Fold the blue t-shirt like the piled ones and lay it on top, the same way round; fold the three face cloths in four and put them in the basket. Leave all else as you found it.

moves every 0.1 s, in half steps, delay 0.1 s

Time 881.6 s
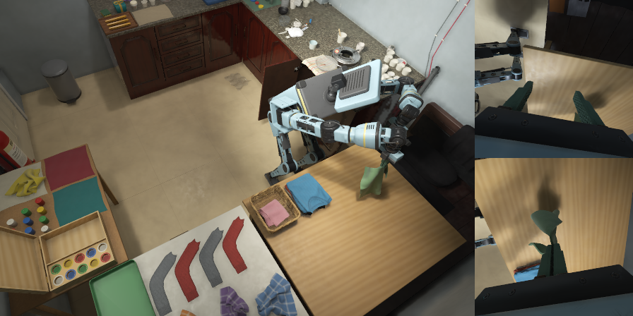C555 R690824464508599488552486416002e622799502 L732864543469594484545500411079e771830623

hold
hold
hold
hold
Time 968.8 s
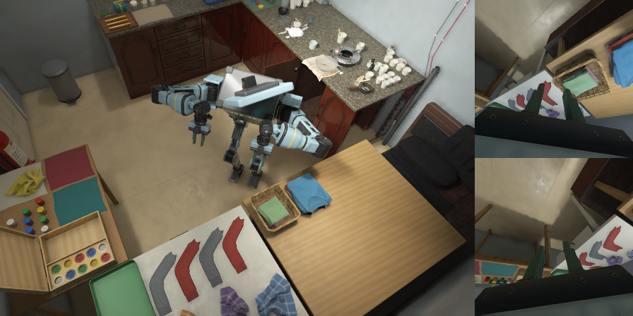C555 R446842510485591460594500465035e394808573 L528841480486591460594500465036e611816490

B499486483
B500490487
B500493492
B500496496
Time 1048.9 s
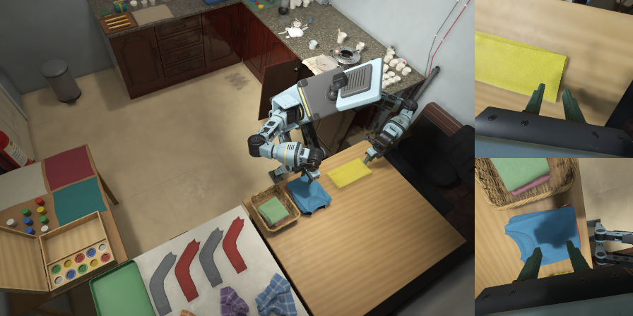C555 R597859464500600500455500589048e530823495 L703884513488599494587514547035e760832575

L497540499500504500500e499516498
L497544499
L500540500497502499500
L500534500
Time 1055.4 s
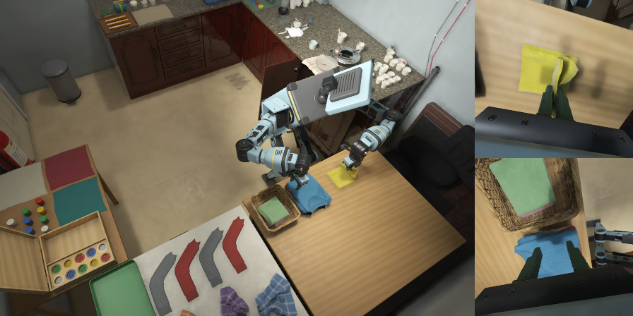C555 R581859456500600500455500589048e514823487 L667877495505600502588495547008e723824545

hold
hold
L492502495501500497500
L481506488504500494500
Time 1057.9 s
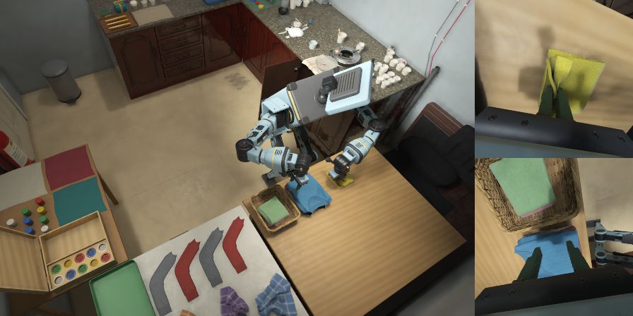C555 R581859456500600500455500589048e514823487 L653892486518598510586479547008e701830533

Re503510497 L495502498500500500514
L489502493500500500528
L486502492
L485500493500502500519
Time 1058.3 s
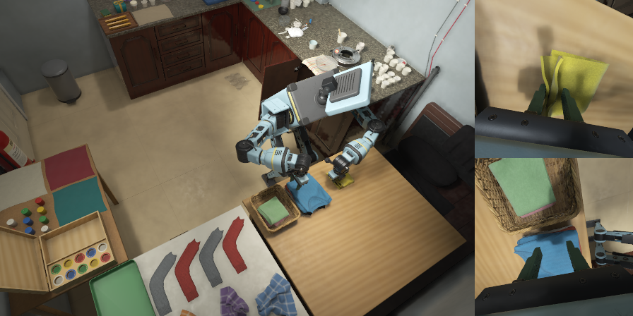C555 R581859456500600500455500589048e514824487 L652892485518598510586479547036e700831532

L485504495
L486504492
hold
hold
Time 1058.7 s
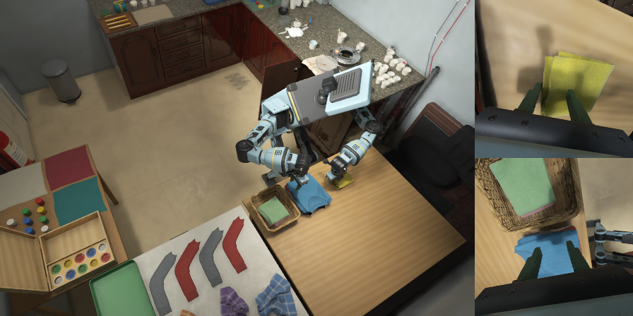C555 R581859456500600500455500589048e514824487 L649893484518598510586479546050e696832531

hold
hold
hold
L496502506501498497508
L494502513502498495516
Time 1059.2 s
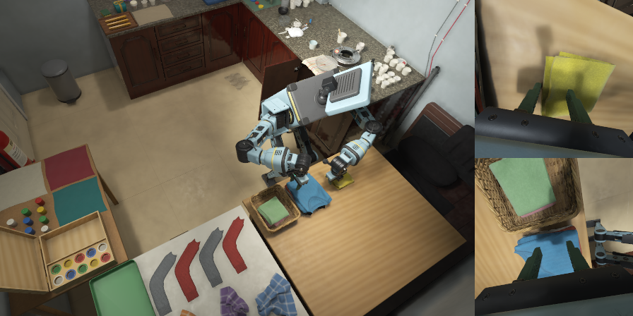C555 R581859456500600500455500589048e514824487 L649893484518598510586479546050e696832531

L494504517504498492500
L495506517504500492504
L500506513
L505504509
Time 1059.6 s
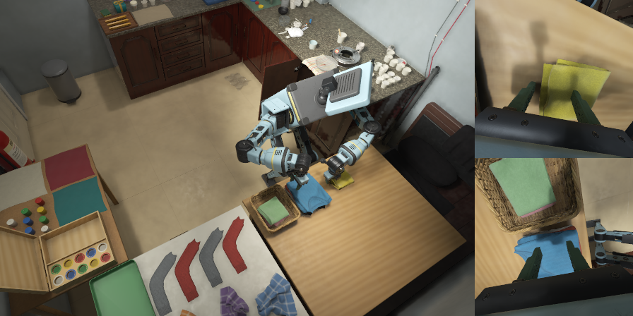C555 R581859456500600500455500589048e514824487 L648894487523597512585474546070e694832530

L512502509
L514500508
L515500505
L513500506
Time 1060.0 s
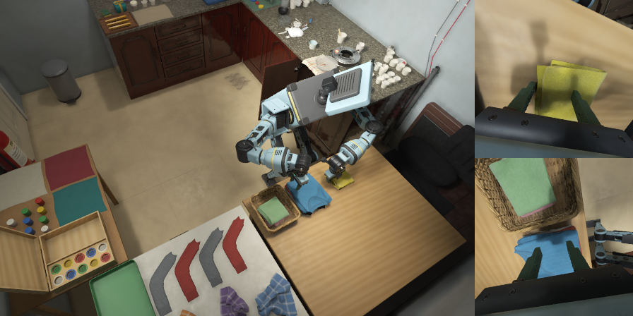C555 R581859456500600500455500589048e514824487 L650894489523597512585474546070e697832531

L511500507
L510500505
L507500502
L503500501
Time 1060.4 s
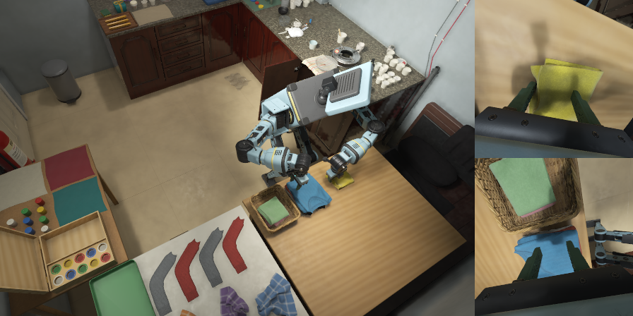C555 R581859456500600500455500589048e514824487 L653894490523597512585474546070e699832532

hold
hold
L490494495499500503500
L481488488498500505500
L481476488496500508500
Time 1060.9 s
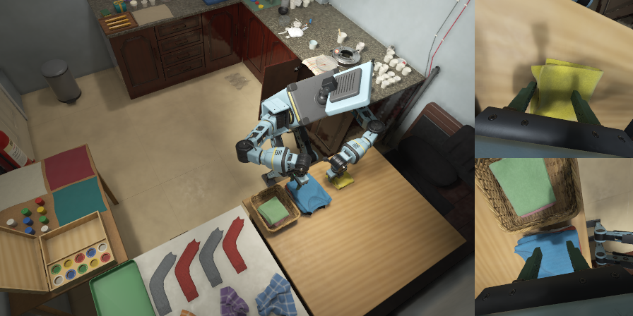C555 R581859456500600500455500589048e514824487 L651893490522597512585475546070e699832532

L486464490495500510500
L494448496494500513500e517470506
L505436502492500514500
L526432512492500514500
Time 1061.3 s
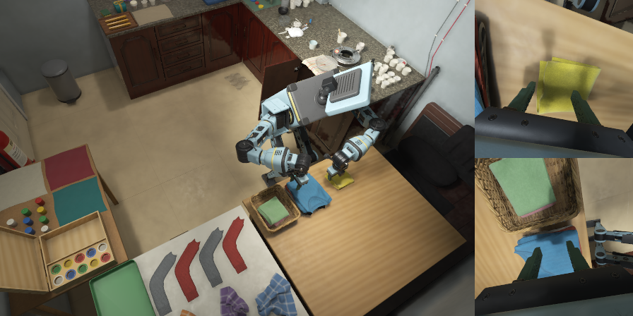C555 R581859456500600500455500589048e514824487 L649884488514599508587484547070e700829532

L546438521495500510500
L559450527495500510500
L562460531497500510500
L565472532498500507500
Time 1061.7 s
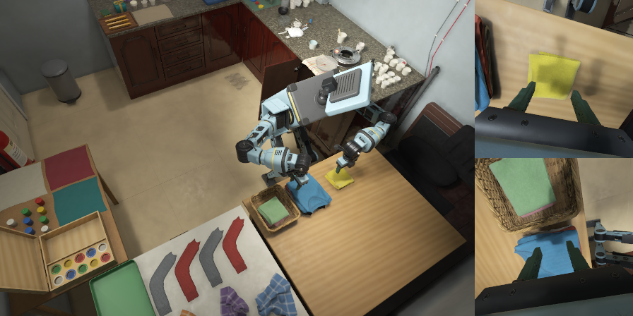C555 R581859456500600500455500589048e514824487 L659872493506600503588494547070e714823539

L562480531e557492541
L560484531499502503500e556488543
L563486532
L565488534
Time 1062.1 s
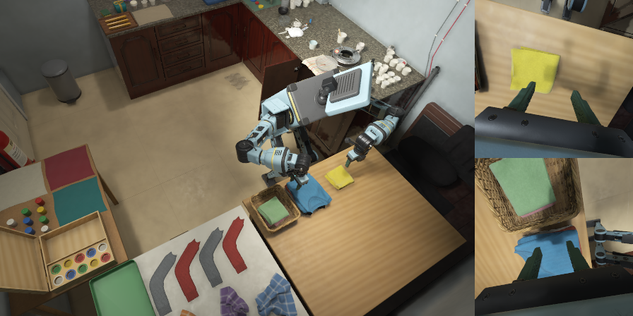C555 R581859456500600500455500589048e514824487 L673867500503600501588497547070e727821549

L567488533501500502500
L568490535501502502500
L569492539501502502500
L571494538499502503500
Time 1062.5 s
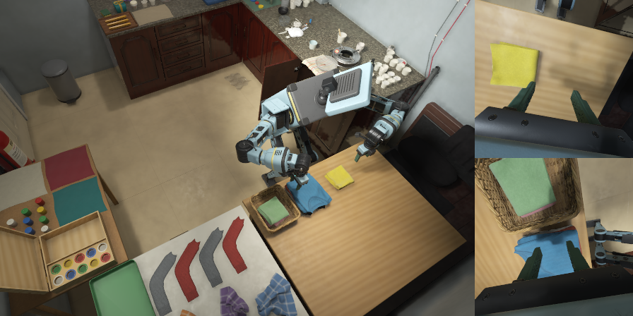C555 R581859456500600500455500589048e514824487 L687865508502600501589498546070e739822560

L571496536e542502568
L563498532
L551498528501502502500
L540500522
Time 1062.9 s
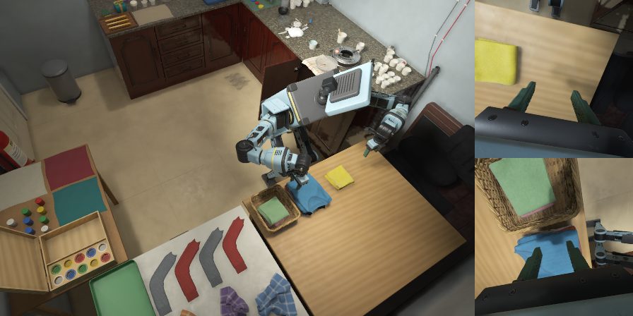C555 R581859456500600500455500589048e514824487 L701864515500600500589500545070e747823574

L529500515
L515500507
hold
hold
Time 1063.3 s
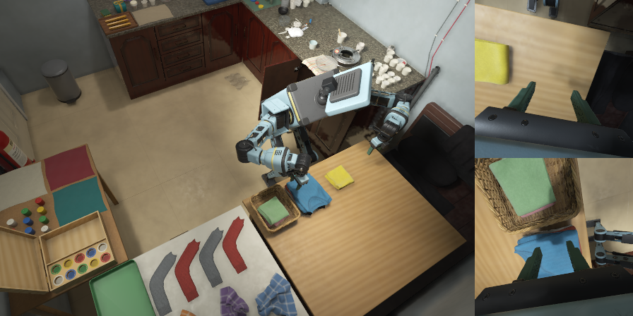C555 R581859456500600500455500589048e514824487 L707864518500600500590500544070e750824580

R508500505
R519500512
R532502518497500499500
R542502523e519490489
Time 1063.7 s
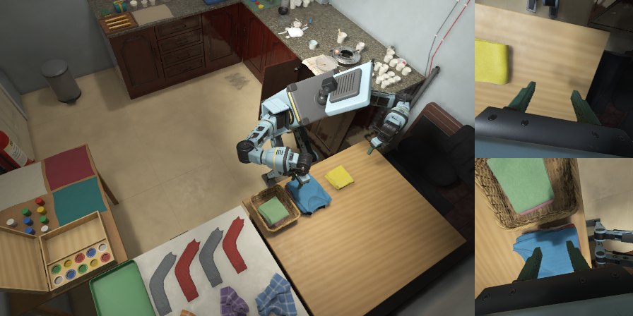C555 R584859457500600500455500589048e515824486 L706864518500600500590500544070e750824580

R551502530497500499500e525484487
R561502538497498499500
R566506540495498498500
R568508541495500498500
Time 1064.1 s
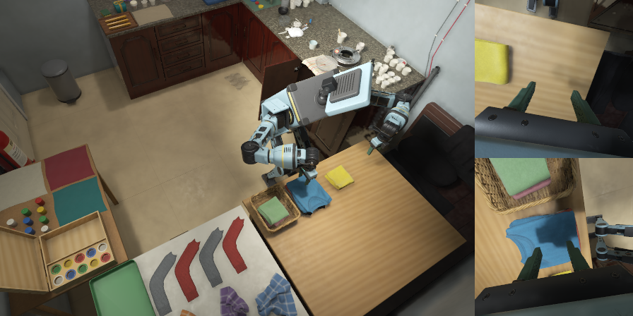C555 R596859464501600497454503589048e521822483 L706864518500600500590500544070e750824580

R568508541497500497500
R570508540497500497500
R570510540497500497500e559484481
R568510541497500497500
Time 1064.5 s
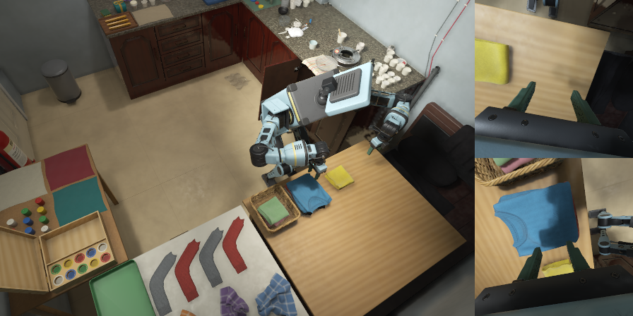C555 R611861474503600494455507589048e532820478 L706864518500600500590500544070e750824580

R566510542495498498500
R568514541495498498500
R571516542497498497500
R569518543497500497500
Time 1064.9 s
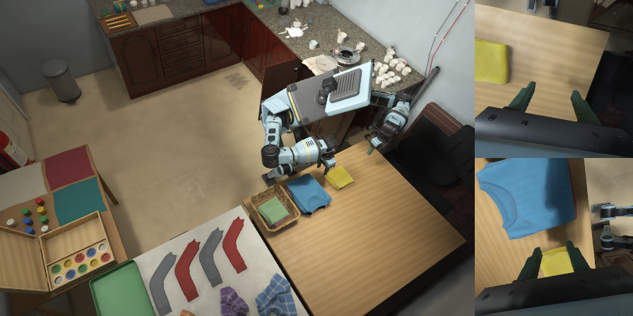C555 R625864483504599490454510588048e546817475 L706864518500600500590500544070e750824580

R569522543494500496500e570494494
R568526541494498496500e574492499
R566530540495498498500
R562534537497498497500
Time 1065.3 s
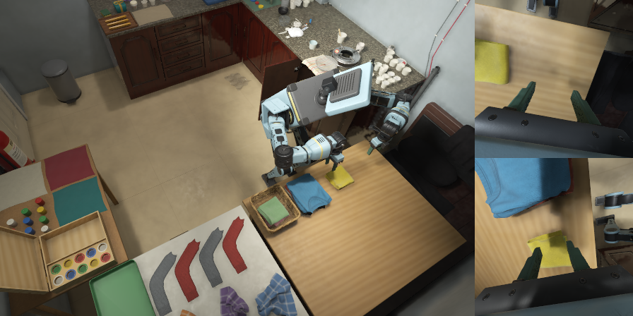C555 R640869492507599487453515587048e562816473 L706864518500600500590500544070e750824580

R556536531497498497500
R548540527495500498500
R538542522495500498500
R530540517497498497500
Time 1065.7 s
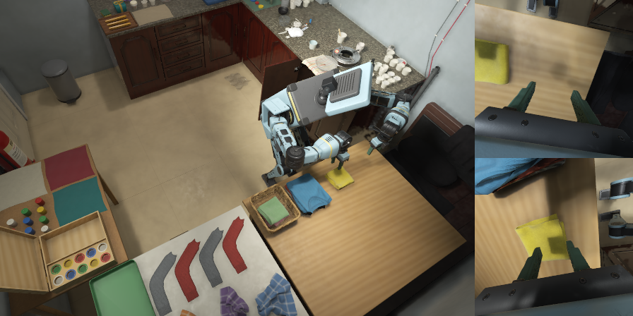C555 R652877499508598483453518586048e577819474 L706864518500600500590500544070e750824580

R519532512
R514524508499500498500
R508512504
R503504501
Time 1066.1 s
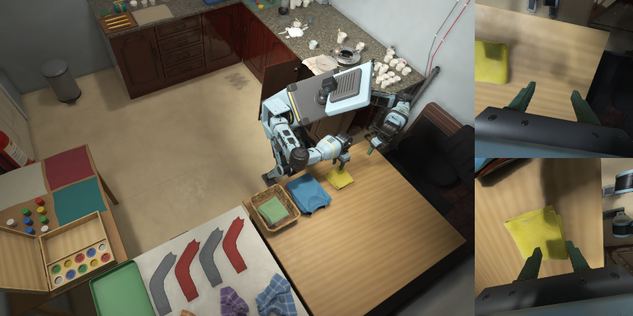C555 R656884501509598482453520586048e583823475 L706864518500600500590500544070e750824580

hold
hold
R499514498
R501530497
R501542497e504516499
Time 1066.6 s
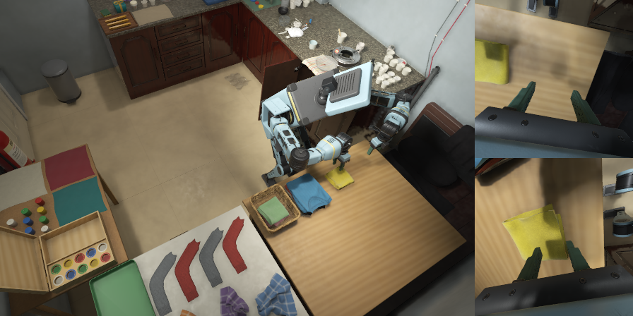C555 R656885501510598482453520586048e583824475 L706864518500600500590500544070e750824580

R502546499
R504542499
R504534499
R501520497
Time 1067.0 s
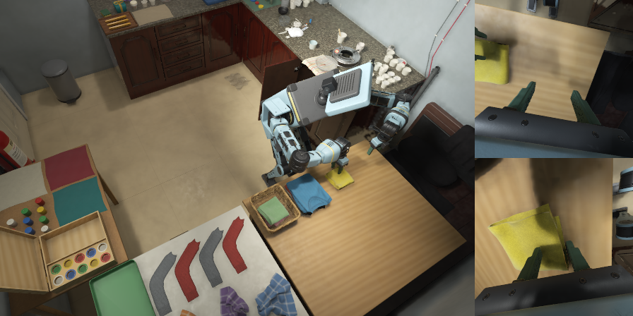C555 R656894501510598482453520586048e584829475 L706864518500600500590500544070e750824580

hold
hold
hold
R500502500
R500504500
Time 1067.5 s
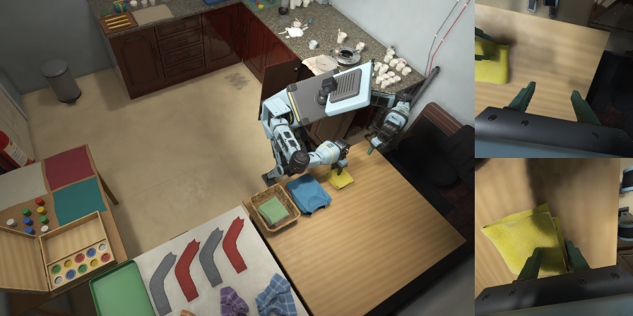C555 R656897501510598482453520586048e584830475 L706864518500600500590500544070e750824580

R500506500
hold
R500504500
R500504500
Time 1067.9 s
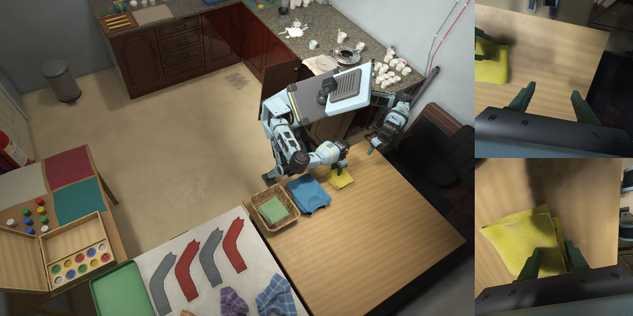C555 R656898501510598482453520586048e584831475 L706864518500600500590500544070e750824580

R499504498
R499504498
hold
R500504500500500500500
R501504497499500498492
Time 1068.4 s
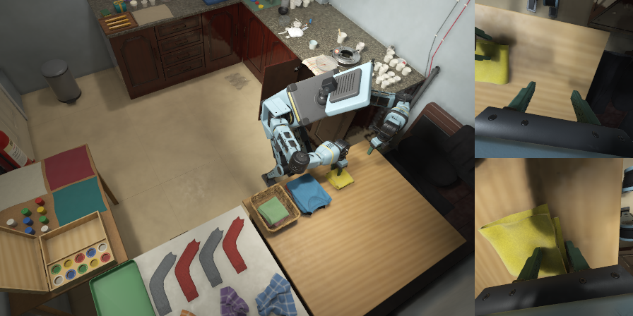C555 R656898500510598482453520586048e584831475 L706864518500600500590500544070e750824580

R502504495497500497500
R502504495495500498490
R502504495495500498500
R502504495495500498496
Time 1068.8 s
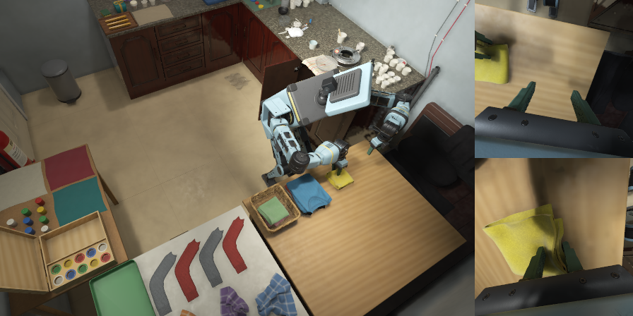C555 R657898499512597479453524585035e584831475 L706864518500600500590500544070e750824580

R504504494495500498500
R504502494495500498493
R504502492
R502504495497500499495
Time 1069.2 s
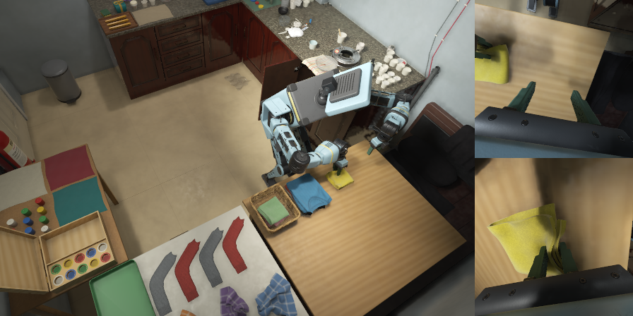C555 R658898498514596475453529584024e584830475 L706864518500600500590500544070e750824580

R504502492
R502502495500500500492
R504502492
R504502492500500500492
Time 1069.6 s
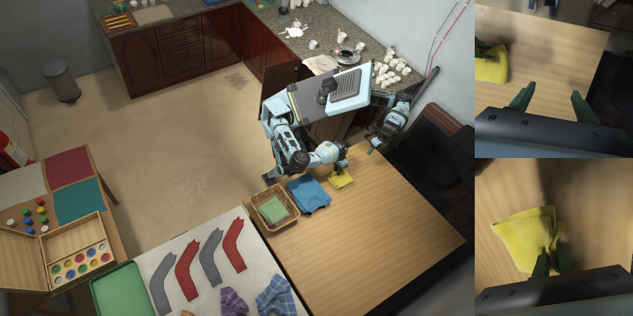C555 R658898497515595474453530583016e584830475 L706864518500600500590500544070e750824580

R502504495500500500492
R501504497500500500494
R499504498500500500494
R499506498500500500494
hold
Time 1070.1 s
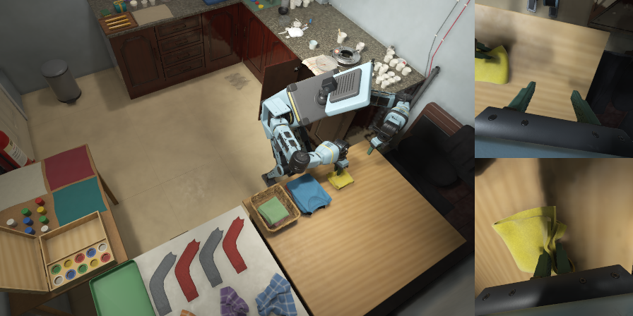C555 R658897497515595474453530583011e584830475 L706864518500600500590500544070e750824580

hold
R501490497503502501500
R502478495
R504468494503500501500
R502460495503500501500
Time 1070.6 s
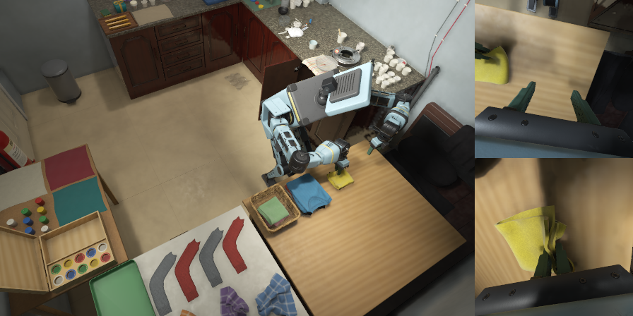C555 R658895496514596475454528584010e584829475 L706864518500600500590500544070e750824580

R502460495503500501500
R502468495503500501500
R501482497
hold
